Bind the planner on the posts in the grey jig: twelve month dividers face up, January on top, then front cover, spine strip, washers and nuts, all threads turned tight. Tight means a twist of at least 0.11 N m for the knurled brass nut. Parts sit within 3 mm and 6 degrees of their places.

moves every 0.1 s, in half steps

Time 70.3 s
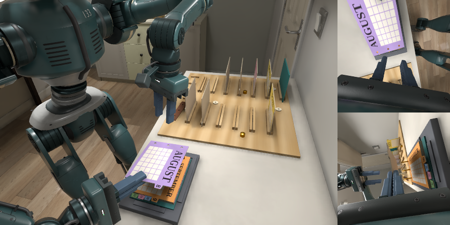C534 R481605339576507565498600493002e381555307 L493590371494600501433496574032e523524443

R499512494 L483544468497508481500
L492522486498504492500
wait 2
L500500500500500500500
R500500500
R502504508
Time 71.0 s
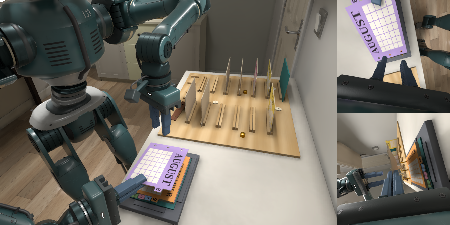C534 R481606339576507565497600493002e381555307 L492594368500600500435500576032e520526437

R504508516500502500500
R504512520
R503516519
R503516514
R504512507
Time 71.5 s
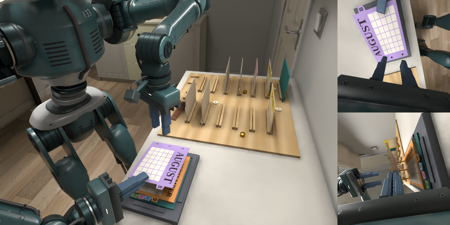C534 R482609343576507564497600493002e382558308 L492594368500600500435500576032e520526437

R502510504
hold
R500506500498502501500
hold
R500504500496500502500
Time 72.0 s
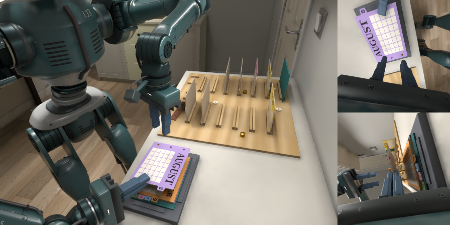C534 R482611343577508564496600492002e382559308 L492594368500600500435500576032e520526437

R500504500495500503500
hold
hold
R500500500
hold
hold
